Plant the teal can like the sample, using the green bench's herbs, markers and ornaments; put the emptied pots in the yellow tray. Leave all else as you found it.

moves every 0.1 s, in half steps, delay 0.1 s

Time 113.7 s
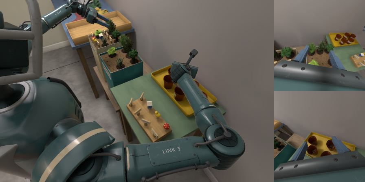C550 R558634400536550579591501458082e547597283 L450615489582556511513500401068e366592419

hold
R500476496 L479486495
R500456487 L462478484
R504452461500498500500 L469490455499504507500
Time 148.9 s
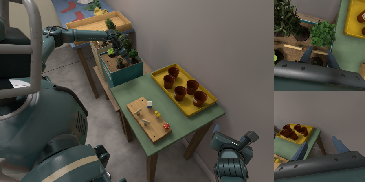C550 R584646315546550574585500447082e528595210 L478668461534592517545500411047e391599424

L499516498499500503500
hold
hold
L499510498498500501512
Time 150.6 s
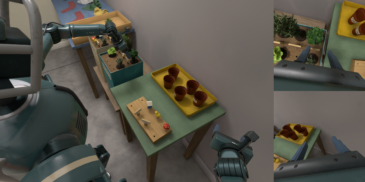C550 R584646315546550574585500447082e528595210 L480653455535592517543500410059e389595424

L541514403501514497500
L543516399501514497500e523502501
L540516401500512496500e528502501
L540516401500512496500e532504501
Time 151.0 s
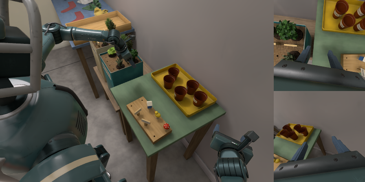C550 R584646315545550574585500447082e528595210 L489655433538591514534500406059e392595424

L540516401501512497500e538510500
L542514400501512497500e545508499
L539516399500514496500
L540514401500514496500
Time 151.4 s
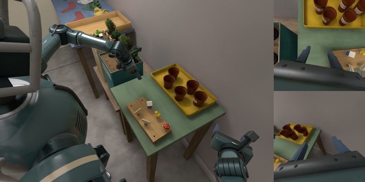C550 R584646315546550574585500447082e528594211 L497659410542590511525500403059e401596424

L540514401501512497500
L542514400501512497500
L540514401501512497500e569514481
L536514408501512497500e566512478
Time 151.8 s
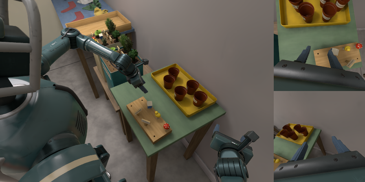C550 R584646315546550574585500447082e528594211 L506662388545589507516500401059e414600422

L529512423501510497500e555512479
L521508446499506498500e541510483
L513504473499504498500e520504491
hold
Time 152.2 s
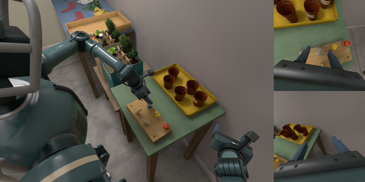C550 R584646315545550574585500447082e528595211 L511664373547588505509500400059e426603417

L500500500
hold
hold
L497516499500498500486
L496534497
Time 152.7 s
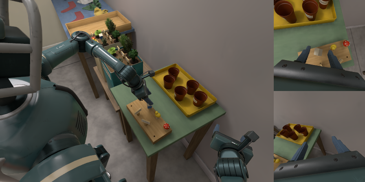C550 R584646315546550574585500447082e528595211 L511665373547588504509500400059e427603417

L496542497500498500500
L499542498
L500540500
L500536500
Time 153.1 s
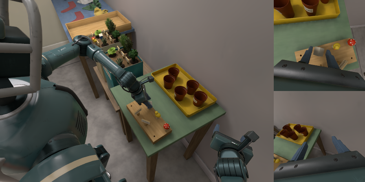C550 R584646315546550574585500447082e528595211 L511674372547588505510500401045e427608416

L500520500
L500506500
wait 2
L500500500500500500482
hold
